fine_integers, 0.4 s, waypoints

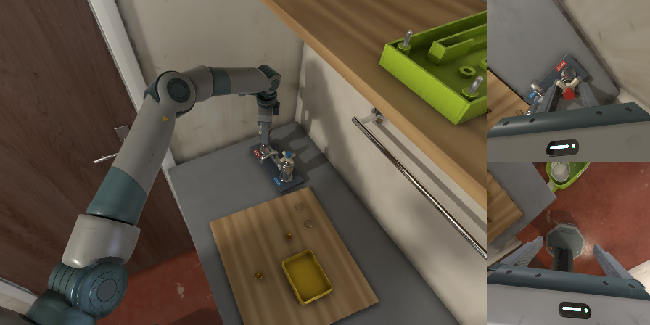R 362 2 328, 0 0 -100, 0 -100 0, 128. L 188 939 103, 0 1 -100, -23 97 1, 43. Camera 431 202 956, -26 55 -79, 93 36 -5
36203,245,32776,31395,-8,-37,12800,18797,93879,10335,3569,-31202,-83,4326

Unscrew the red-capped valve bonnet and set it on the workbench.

36229,272,32762,31404,-31,-41,12800,18682,92895,14094,3578,-31197,-48,3339
